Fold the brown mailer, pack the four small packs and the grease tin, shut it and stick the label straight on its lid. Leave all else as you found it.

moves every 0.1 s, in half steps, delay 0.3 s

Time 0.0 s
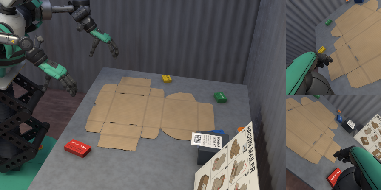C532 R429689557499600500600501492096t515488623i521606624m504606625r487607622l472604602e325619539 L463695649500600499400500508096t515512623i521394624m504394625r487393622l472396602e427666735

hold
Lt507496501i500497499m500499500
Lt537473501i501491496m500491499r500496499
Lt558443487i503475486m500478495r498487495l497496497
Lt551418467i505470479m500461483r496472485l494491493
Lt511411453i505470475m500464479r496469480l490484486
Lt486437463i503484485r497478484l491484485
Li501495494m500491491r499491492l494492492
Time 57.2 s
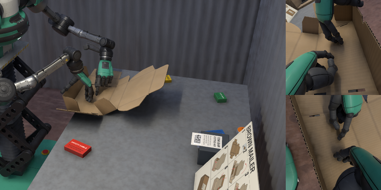C532 R435727609462591482582542539096t516477619i521605625m505603625r487607622l473601604e377688548 L458735641482598496486502599000t533422594i528390621m506460564r490462559l478462554e404687722

Rt497525508m498506500 L494512532519494513500
Rt497525507m498506499 L495480554521480522500
Rt497527507m498507499 L499452560518472524500
Rt497528507 L503432555513470525500i499506500
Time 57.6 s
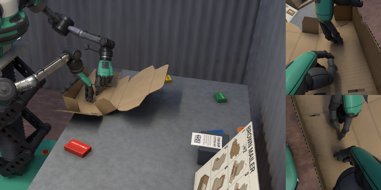C532 R435727609462591481582542539096t516479620i521605625m505603626r487607622l473601604e378688549 L458735641482598496485502599000t533422594i528390621m506460564r490462559l478462554e403687722

Rt499526506m498509499 L511438549508466528500i503481497
Rt500525506m498510499 L519458546505462531500i504475496
Rt501524505m498511498 L526474545502458533500i503478496
Rt502524505 L530480545500456537500
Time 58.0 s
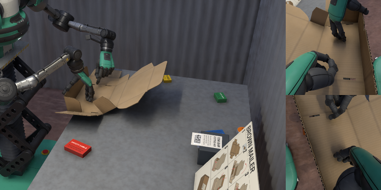C532 R436726609462591481582542539096t513485622i521605625m504602626r487607622l473601604e378688548 L456725653467594499468490594000t533423595i525417626m506460564r490462559l478462554e403683730

Rm498512498 L532480544500456537500i501496499
Rt502523505 L532478541500458534500
Rt502523505m498512499 L531480539500458534500
Rt503523505m498513499 L533480538499456536500
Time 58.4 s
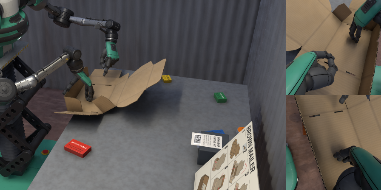C532 R435726609462591481582542539096t513488623i521605625m504604625r487607622l473601604e378688548 L459717663447583486444478580000t533422594i528392622m506460564r490462559l478462554e403680734

Rm498513498 L537482537499456536500
Rm497514497 L540488535499458536500
Rt503523505 L549510526498460534500
Rt503522505 L560540518496462535500
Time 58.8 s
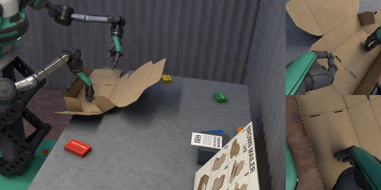C532 R435726609462591481582542540096t514487623i521605625m504604626r487607622l473601604e378688548 L465711671434567465429461559000t533422594i529390622m506460564r490462559l478462554e404678735

Rt503521505m498514497 L566556516496464535500
Rt502519504 L565558512495464534500
Rm498515496 L540560503497474522500
Rt502520505 L507560492500488510500
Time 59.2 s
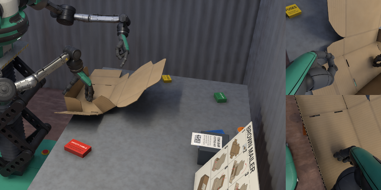C532 R435726609462591481582542540096t514488623i521605625m504605626r487607622l472602604e378688548 L475712676433548443427443538000t533422594i529390622m506460564r490462559l478462554e408677732

Rt502520506 L489542475
R503522498t502519506m498516497 L488518459501500502500
Rt502516505m498516497 L483498460
Rt502514503m499516496 L476484471
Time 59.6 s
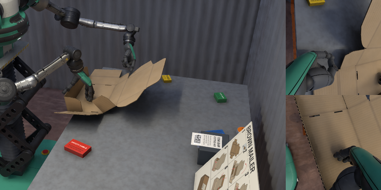C532 R436726609462591481582542540096t514485621i521605625m504605625r487607622l472602604e378688548 L482724676437534430432431527000t533422594i529390622m506460564r490462559l478462554e413678724

Rt501514503 L467472482
L461462487
L460460480i500499499
Rt499510503m500511498 L464462467
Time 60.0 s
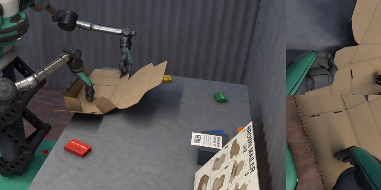C532 R436726609462591482582542540096t516486622i521605625m503606625r487607622l472602604e378688548 L478724669437534430433431526000t533422594i529390622m506460564r490462559l478462554e409681726

Rt498507502 L471470454
Rt498506502m500511498 L481480444i500502501
Rt498506501m500510498 L491494437
Rm500509498 L500506436i500502501
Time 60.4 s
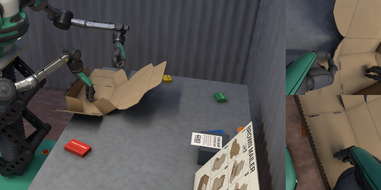C532 R436727609463591482582541539096t517493624i521605625m503609624r487607622l472602603e377688548 L470716665438535430432431526000t533422594i529389621m506460564r490462559l478462554e402682732

Rt497506501m501509499 L507518438
Rt497504501m501508499 L513528443i501501500
L515536452
Rt497504501m501508499 L516538464i501500499
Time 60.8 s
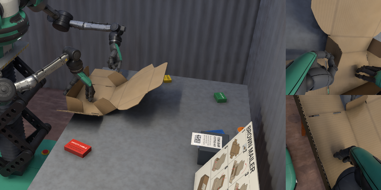C532 R436727609464591482583540539096t517492624i521605625m503609624r487607622l472602603e377688548 L466713651437534430433431526000t533422594i528391622m506460564r490462559l478462554e402685728

L512528479i501498499
Li500498499
Rt497505501m501507500 L495486514i500497499
Rt496505501 L488464534
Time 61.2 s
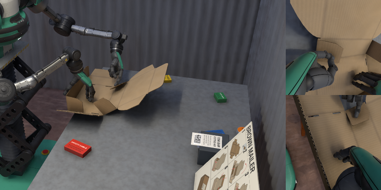C532 R436727609464592482583540539096t516489624i521605625m503608625r487607622l472603603e377688548 L468719641437534430433431527000t533422594i529393622m506460564r490462559l478462554e406687720

Rm501507500 L488460551i500498500
L492470560i500500501
L501484566
Rm501507500 L507496567i500501500
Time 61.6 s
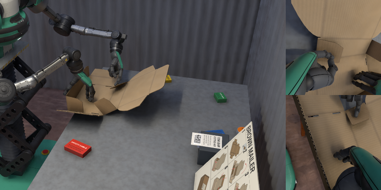C532 R436727609464592482583540539096t516490623i521605625m504608625r487607622l472603603e377688548 L467716644437534430433431526000t533422594i529391621m506460564r490462559l478462554e404686723

Rm501506499 L509502546
L503502518
Rm502506499
hold
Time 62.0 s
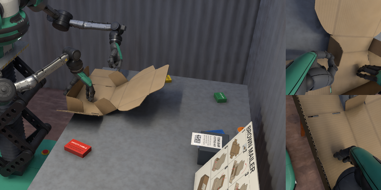C532 R436727609465592482583540539096t515490623i521605625m504607626r487607622l472603603e377688548 L466712658438535430432431526000t533422594i529391622m506460564r490462559l478462554e401683731

hold
Rt497505500
L504502499
Rt498504500 L506504498
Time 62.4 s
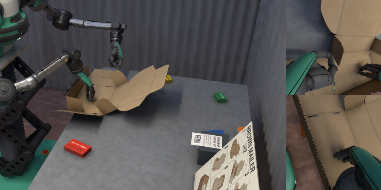C532 R436727609464592482583540539096t515490623i521605625m504607625r487607622l472603603e377688548 L466712660437534430433431527000t533422594i529390621m506460564r490462559l478462554e401683732

Rt498501500
Rm501506500 L503502498
hold
hold
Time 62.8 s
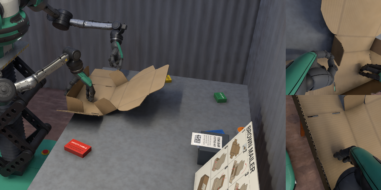C532 R436727609465592482583539539096t515493623i521605625m504607625r487607622l472603603e377688548 L467713660437534430433431527000t533422594i529390621m506460564r490462559l478462554e401683732

hold
Rm501506499
hold
hold
hold
Rm501505500
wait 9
Rm501504501
hold
hold
hold
hold
Rm500505500 L467498539495498494500
L431496578491494487500
Rt497501499 L415496594489494485500
Rm500505499 L415498590488494487500
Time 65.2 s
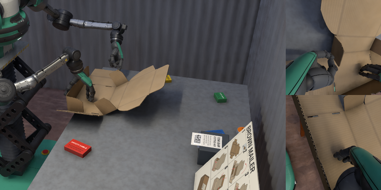C532 R437727609465592482583539539096t516491623i521605625m504606626r487607622l472603603e377688548 L467713660437534430433431527000t533422594i529390621m506460564r490462559l478462554e401683731

L415508570488492487500
L411520548485490486500
Rm501505500 L408530530484488485500
L407536519484486485500
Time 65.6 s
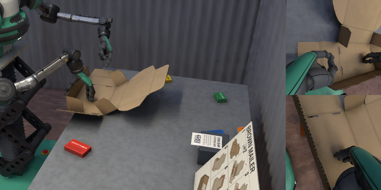C532 R437727610465592482583539539096t514492623i521605625m504606626r487607622l472603603e377688548 L450712678445535424424441527000t533422594i529390621m506460564r490462559l478462554e378678748

L420536499488490487500
L439532478491494491500
Rm501505500 L469520454495496496500
L495510442
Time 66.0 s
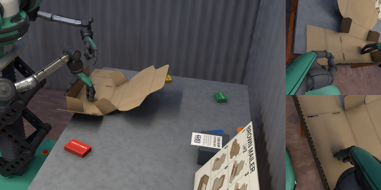C532 R437727609465592482583539539096t515492622i521605625m504606625r487607622l472603603e377688548 L431718685457533416415453525000t533422594i529390621m506460564r490462559l478462554e349678746

L525498452502504503500
L549490469506510505500
Rm501505501 L561486475510514507500
L564484473513516508500i500499500
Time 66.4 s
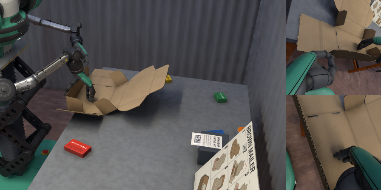C532 R437727609465592482583539539096t514492622i521605625m504607625r487607622l472603603e377688548 L423722677462531413412458523000t533422594i529390621m506460564r490462559l478462554e339680740

L558482465514516509500
Rt499501500 L550484456514518509500
L536486451516520508500i501498499
Rm500505500 L524488445515522507500i501498499
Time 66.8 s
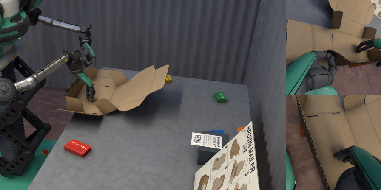C532 R437727609465592482583539539096t514492622i521605625m504606625r487607622l472603603e377688548 L434720670452534419417452529000t533422594i528392622m506460564r490462559l478462554e358683744

L511488447514532499500i501498499
L501488450512542493500
Rm500506499 L489490454511544492500
L479494461511542492500
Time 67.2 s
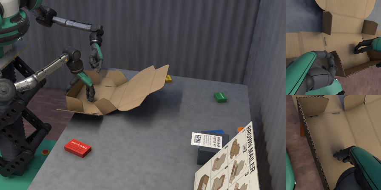C532 R437727609465592482583539539096t515492622i521605625m504606626r487607622l472603603e377688548 L442717660437538432426443536000t533422594i528390621m506460564r490462559l478462554e378684742

L469498471510534493500
L467500479505524494500i501501501
L479502488502512496500
Rt499500501 L496502498500502500500
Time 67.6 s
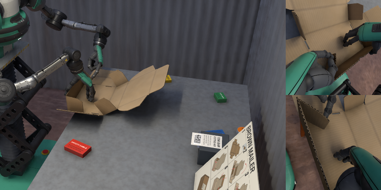C532 R437727609465592482583539539096t515492622i521605625m504606625r487607622l472603603e377688548 L439715651422547459437443553000t533422594i529389621m506460564r490462559l478462554e393685735

L523500511496486505500
Rt500501500 L542500524493472508500i500499500
L539504536489458508500
L526508545486452508500i499501500
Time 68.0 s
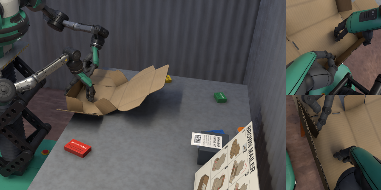C532 R437727609465592482583539539096t515491622i521605625m504607625r487607622l472603603e377688548 L434715649420551469441443558000t533422594i530389621m506460564r490462559l478462554e394686734

L510510555486454505500i499501500
L502506560488464501500
L515488568495490496500i500501500
L536468570502514493500i500501500
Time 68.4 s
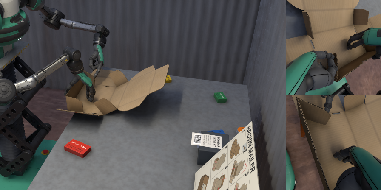C532 R437727609465592483583539540096t516491622i521605625m504606625r487607622l472603603e377688548 L442716656430543443430443544000t533422594i529389621m506460564r490462559l478462554e386685739

Rm501505501 L551454552502508499500
L556448529496488508500
L557442510491468514500
Rt498501500 L554444500487460517500
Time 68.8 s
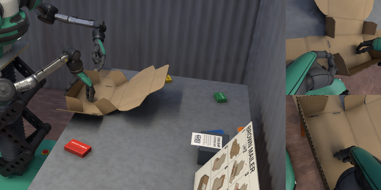C532 R436727609465592482583539539096t516492622i521605625m504607625r487607622l472603603e377688548 L445713670437542435425447538000t533422594i529390621m506460564r490462559l478462554e380680746

L534464495490474510500
L513488498495490504500
Rt497501501
Rt497501500m500506499 L502502499
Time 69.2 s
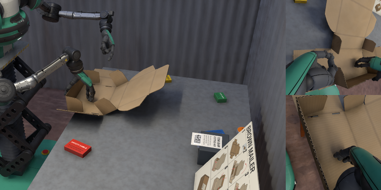C532 R437727609465592483583539539096t516491622i521605625m504606626r487607622l472603603e377688548 L457701673447533421423442527000t533422594i529390621m506460564r490462559l478462554e384678746

hold
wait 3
Lt500501502
Lt499514515i496500501m500499501
Lt495539529i492502502m500498504r500500501l500500501
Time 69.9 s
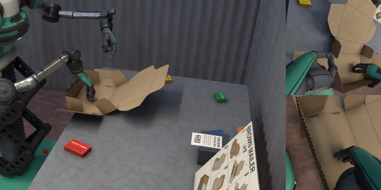C532 R437727609465592482583539539096t515492622i521605625m504607625r487607622l472603603e377688548 L459699673451530419423442525000t533422594i529390621m506460564r490462559l478462554e383679746

Lt490565529i490504502m501498507r500498505l501499503
Lt486574516i490504502m501499506r500499505
Lt487553503m500499505l501500502
Lt491530496m500498504r500500502l500500502
Lt495513497r500499501l500500501
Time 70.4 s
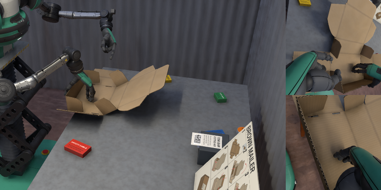C532 R437727609465592482583539539096t515492622i521605625m504607625r487607622l472603603e377688548 L459699673450530419423442525004t531444616i523391623m506459567r490462559l478462555e383679746

Lt498506498r500499501
Lr500499501l500499501
Rm501505500
Lr500499501
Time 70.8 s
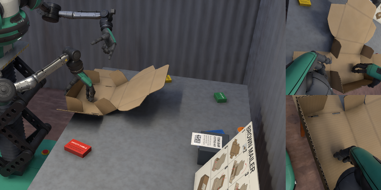C532 R437727609465592482583539539096t515492622i521605625m504607625r487607622l472603603e377688548 L459699673450530419423442525068t516510624i515396624m506457574r490461564l478462558e383679746

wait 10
Rm500505501
hold
hold
hold
hold
Rm500505499
hold
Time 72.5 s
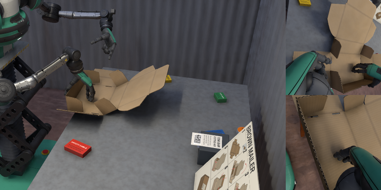C532 R437727609465592483583539539096t515492622i521605625m504606626r487607622l472603603e377688548 L459699673450530419423442525071t515512623i515396624m506456574r491460566l478461559e383679746

hold
Rm501505500
L506500495t500492502i500503501
L533496474497492502500t500490501i500508501
L561492451492482503500t500491501i500510501
L572490440491478504500t500495500i500503500
L572492440491476504500t500497500
L569496439490478503500i500501499
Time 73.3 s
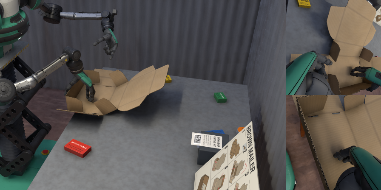C532 R436727609465592482583539539096t515492622i521605625m504607625r487607622l472603603e377688548 L462699671452529417423441524063t515506624i515400625m506456574r491460566l478461559e386679744

L565502440491480501500t500498500i500501500m500500499
L552520442m499500500
L537538448498494501500i500501500m499500500
L525546457m500500501
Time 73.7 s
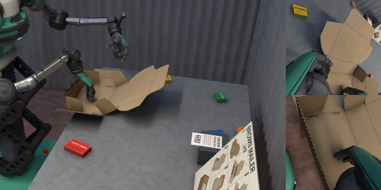C532 R437727609465592482583539539096t515492622i521605625m504606625r487607622l472603603e377688548 L477696657465521409421441517056t515501624i515404626m506456574r491460566l478461559e395684735

Rm500505500 L516546468m501500500
L501542482
L487538492
L470524500499498498500
